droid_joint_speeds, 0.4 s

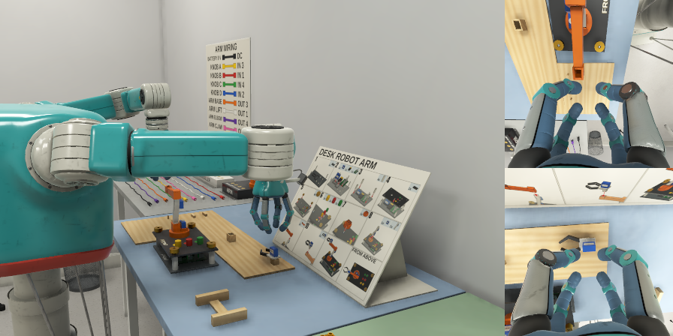R joints 81 48 -71 92 -94 91 26, 503 -200 95, 1 -7 -100, -83 -56 3, 35, tips 0 -24 123, 24 0 123, 0 24 124, -24 0 123. L joints 92 45 -64 122 -80 97 -47, 344 104 189, 3 3 -100, -80 -59 -4, 29, tips 0 21 123, 21 0 123, 0 -22 123, -21 0 123. Torso joints 380. Base. Camera -148 -1095 450, 54 82 -19, 83 -55 -1

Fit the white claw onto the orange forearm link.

[-0.17, -0.05, -0.06, -0.10, -0.09, -0.17, -0.22, 0.74, 0.000, 0.006, 0.000, -0.006, 0.000, 0.000, 0.000, -0.008, -0.001, 0.006, 0.000, 0.000, -0.33, 0.75, 0.17, 0.37, 0.03, -0.02, -0.43, 0.77, 0.000, 0.000, 0.000, 0.000, 0.000, 0.000, 0.000, 0.000, 0.000, 0.000, 0.000, 0.000, 0.000, 0.000, 0.000, 0.000]
